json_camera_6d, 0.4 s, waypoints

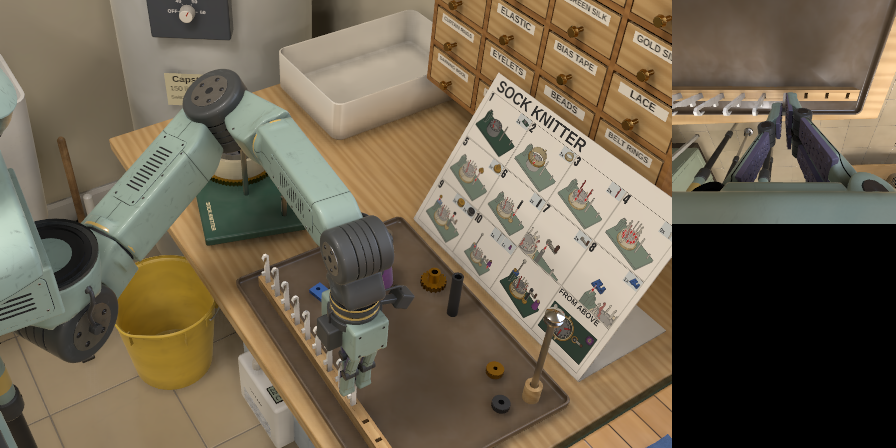R 22 211 1139, -1 73 68, 50 59 -63, 3. Base. Camera 1016, 2 -73 -68
{"arm": {"position": [0.022, 0.211, 1.139], "rotation": [0.868, -0.331, 0.369, 0.496, 0.593, -0.634], "gripper": 0.003}, "base": [0.000, 0.000, 0.000]}

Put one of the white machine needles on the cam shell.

{"arm": {"position": [0.018, 0.153, 1.099], "rotation": [0.866, -0.333, 0.373, 0.500, 0.595, -0.629], "gripper": 0.000}, "base": [0.000, 0.000, 0.000]}
